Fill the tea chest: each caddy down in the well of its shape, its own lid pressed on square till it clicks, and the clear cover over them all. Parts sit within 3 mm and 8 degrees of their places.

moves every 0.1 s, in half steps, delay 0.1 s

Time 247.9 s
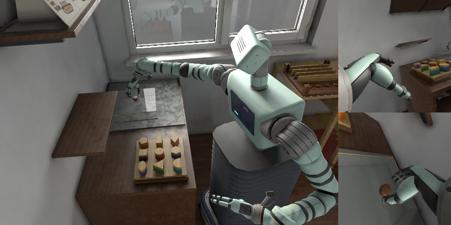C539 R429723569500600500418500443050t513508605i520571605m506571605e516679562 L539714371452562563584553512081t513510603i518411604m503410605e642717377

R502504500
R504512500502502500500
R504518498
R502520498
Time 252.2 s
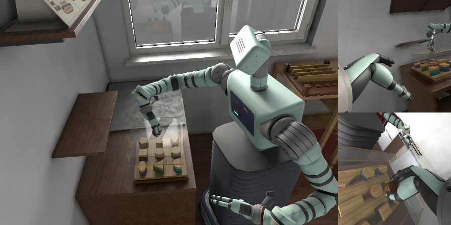C539 R471707460500600501549501413025t513520604i521557605m505558606e496684537 L539714371452562563584553512081t513510603i518411604m503410605e642717377

R511514477498490500500e497516476
R507518486e501514486
R504510496500498502500t503524492i497487496m500487494
hold
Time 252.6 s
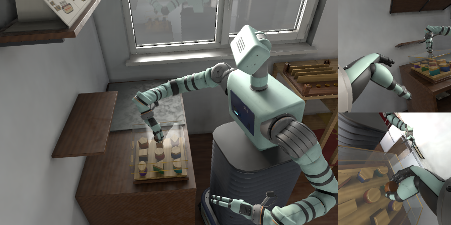C539 R473712455500600500554500416025t513520604i521557605m505558606e495688531 L539714371452562563584553512081t513510603i518411604m503410605e642717377

hold
hold
hold
hold
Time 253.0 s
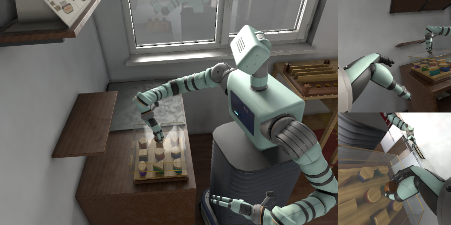C539 R473712455500600500554500416026t514519604i521557605m505558605e495688531 L539714371452562563584553512081t513510603i518411604m503410605e642717377

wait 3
R504500502500498500500
R504508502500496500500
R504514502
R502518504498498498500
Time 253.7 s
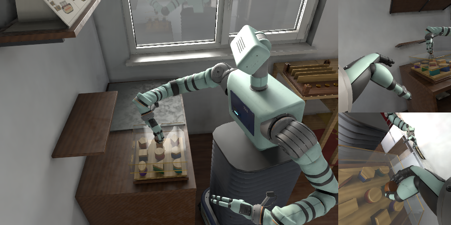C539 R473714455500600500555500417026t514519604i521557605m505558605e496689531 L539714371452562563584553512081t513510603i518411604m503410605e642717377

R496522508496498496500
R491524511494498496500
R493518510494500496500
R498512506
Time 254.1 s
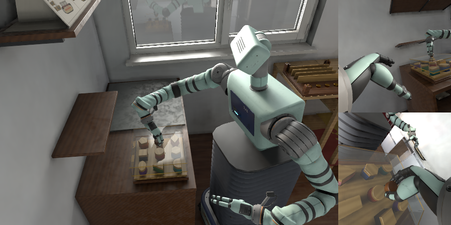C539 R472720457503600497556496417025t514519604i521557605m505558605e498693531 L539714371452562563584553512081t513510603i518411604m503410605e642717377

R500508502
R502506500500500500500
R504504496
R508500495
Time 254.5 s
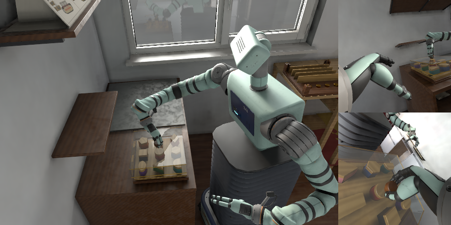C539 R471724457504600496556494417026t514519604i521557605m505558605e499695531 L539714371452562563584553512081t513510603i518411604m503410605e642717377

R508500495502500502500
R508504496504500504500
R508504496504500504500
R506502496502500504500
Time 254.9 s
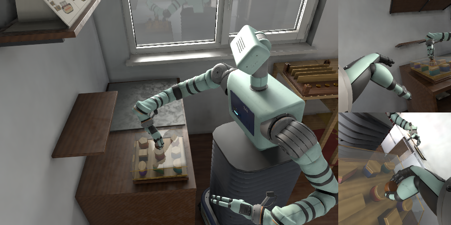C539 R472726456503600497556496417026t514519604i521557605m505558605e500696530 L539714371452562563584553512081t513510603i518411604m503410605e642717377

R506504498502500502500
R504504498502500502500
R502500500t501524492
hold
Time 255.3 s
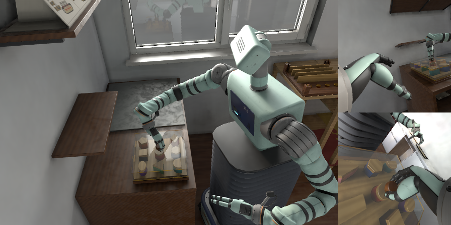C539 R473728455501600499556499417026t514519604i521557605m506558605e500697530 L539714371452562563584553512081t513510603i518411604m503410605e642717377

hold
R502494500
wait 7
R502498500t500517496i498491498m500491497
Rt500505499i499497499m500497499
R502498500t500499500i500501500m500501500
R502500500t500499500i500502500m500501500
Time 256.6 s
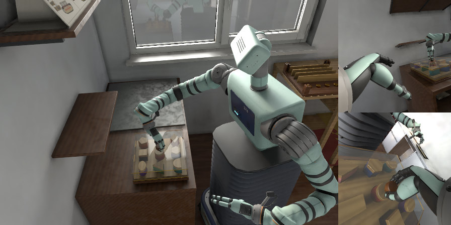C539 R473728455501600499556499417027t514518605i521558605m505558605e500697530 L539714371452562563584553512081t513510603i518411604m503410605e642717377

Rt500499500i500502500m500502500
Rt500499500i500502500m500503500
Rt500495500i500506500m500507500
Rt500490499i500510500m500510500
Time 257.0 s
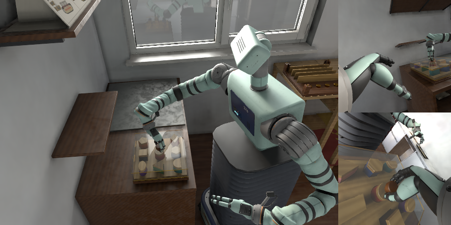C539 R473728455501600499556499417032t514516605i521561605m505561605e500697530 L539714371452562563584553512081t513510603i518411604m503410605e642717377

Rt499492500m500507500
Rt499496500
Ri499501500
Rt500501500
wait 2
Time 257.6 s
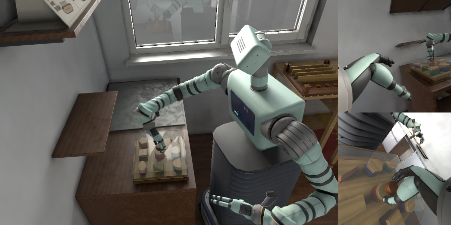C539 R473728455501600499556499417048t513508604i520569605m506569606e500697530 L539714371452562563584553512081t513510603i518411604m503410605e642717377

R502494502
hold
R502490500
R502476500
R504462502
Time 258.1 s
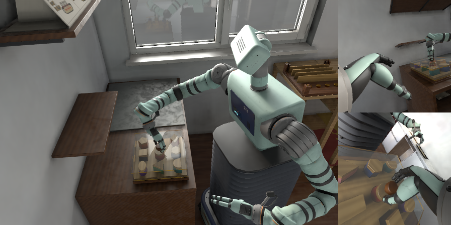C539 R473727455501600499556499417048t513509604i520569605m506569606e500697530 L539714371452562563584553512081t513510603i518411604m503410605e642717377

R517452509
R537444518502500500500
R558446532
R572454538500500500500
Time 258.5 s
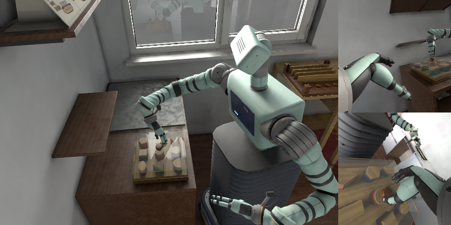C539 R477718458500600500556500417048t513509604i520569605m506569606e499691535 L539714370452562563584553512081t513510603i518411604m503410605e642717377

R570466538e527488552
R560476532e526492540
R545484523
R531490516
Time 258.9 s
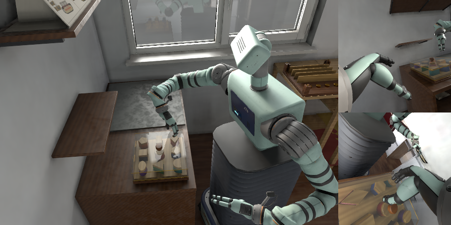C539 R491710465499600500556500417048t513509604i520569605m506569606e504687546 L539714371452562563584553512081t513510603i518411604m503410605e642717377

R515496509
hold
hold
hold
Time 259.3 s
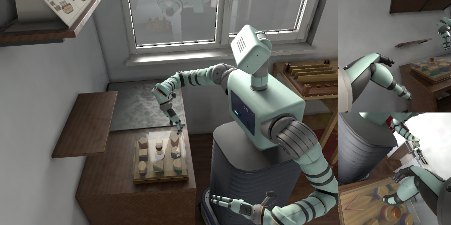C539 R495709468500600500556500417048t513509604i520569605m506569606e506686549 L539714371452562563584553512081t513510603i518411604m503410605e642717377

hold
hold
hold
hold
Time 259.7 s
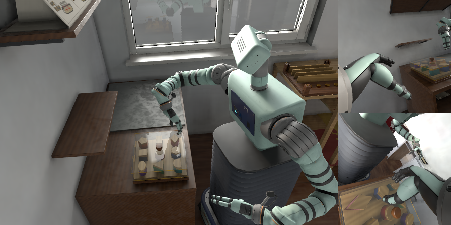C539 R495709468500600500556500417048t513509604i520569605m506569606e506686549 L539714371452562563584553512081t513510603i518411604m503410605e642717377

hold
hold
hold
hold
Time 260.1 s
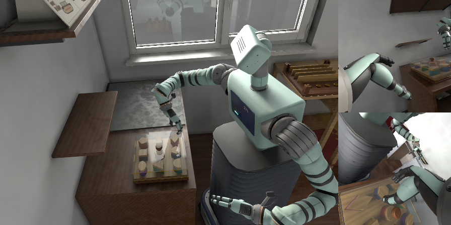C539 R495709468500600500556500417048t513509604i520569605m506569606e506686549 L539714371452562563584553512081t513510603i518411604m503410605e642717377

done
